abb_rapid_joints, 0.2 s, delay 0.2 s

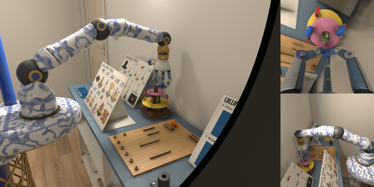R joints -10 57 -26 53 24 73 -4, 682 -9 988, 3 2 -100, 99 -14 3, 18, tips 0 -18 146, 14 8 145, -15 8 145. Torso joints 574. Base. Camera 90 -862 1345, 44 82 -37, 88 -47 0
MoveAbsJ [-10.1,56.7,-26.4,52.7,24.0,73.4,-3.8], vmax, fine, tool0;
g_MoveTo 17.9;
Set_thumb [0.0,-18.4,145.7];
Set_index [13.5,7.7,145.4];
Set_middle [-14.6,8.4,145.4];
Set_torso [573.9];
Set_base [0.0,0.0,0.0];

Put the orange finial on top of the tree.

MoveAbsJ [-9.6,55.7,-26.4,50.2,23.4,76.6,-3.7], vmax, fine, tool0;
g_MoveTo 26.7;
Set_thumb [0.0,-21.4,146.8];
Set_index [18.5,10.7,146.4];
Set_middle [-18.6,10.4,146.4];
Set_base [0.1,0.1,0.0];
